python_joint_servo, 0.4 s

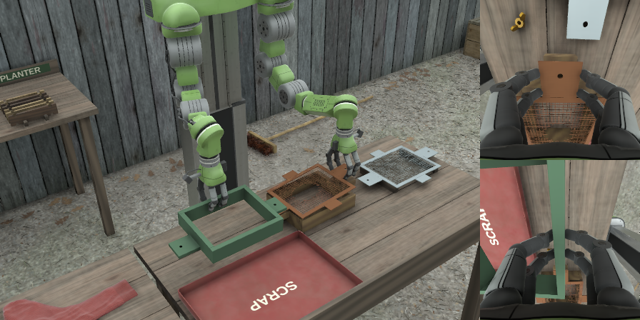R joints 21 -7 82 37 120 148 -81, 498 -360 185, 0 0 -100, -100 0 0, 8, tips 18 -11 146, 18 13 146, -18 13 146, -18 -11 146. L joints -3 -14 65 57 127 137 -49, 497 181 93, 0 1 -100, 100 1 0, 59, tips 18 37 147, 18 -37 146, -18 -37 147, -18 37 147. Torso joints 762. Base. Camera 1678 -981 1150, -73 45 -52, 55 83 -5
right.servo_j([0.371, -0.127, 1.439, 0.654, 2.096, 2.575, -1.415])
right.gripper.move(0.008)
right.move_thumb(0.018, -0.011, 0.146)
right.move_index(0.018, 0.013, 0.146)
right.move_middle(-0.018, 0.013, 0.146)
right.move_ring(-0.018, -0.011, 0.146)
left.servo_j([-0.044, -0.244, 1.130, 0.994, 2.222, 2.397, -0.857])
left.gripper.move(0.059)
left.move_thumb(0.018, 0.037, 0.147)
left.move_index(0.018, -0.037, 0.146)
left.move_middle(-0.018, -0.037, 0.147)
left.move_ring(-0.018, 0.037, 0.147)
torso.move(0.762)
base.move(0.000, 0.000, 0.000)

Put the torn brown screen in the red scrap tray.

right.servo_j([0.371, -0.131, 1.439, 0.661, 2.099, 2.573, -1.413])
right.gripper.move(0.000)
right.move_thumb(0.018, 0.021, 0.125)
right.move_index(0.018, -0.032, 0.113)
right.move_middle(-0.018, -0.031, 0.113)
right.move_ring(-0.018, 0.034, 0.113)
left.servo_j([-0.028, -0.253, 1.237, 0.948, 2.164, 2.511, -0.949])
left.gripper.move(0.044)
left.move_thumb(0.018, 0.027, 0.145)
left.move_index(0.018, -0.024, 0.144)
left.move_middle(-0.018, -0.024, 0.145)
left.move_ring(-0.018, 0.026, 0.144)
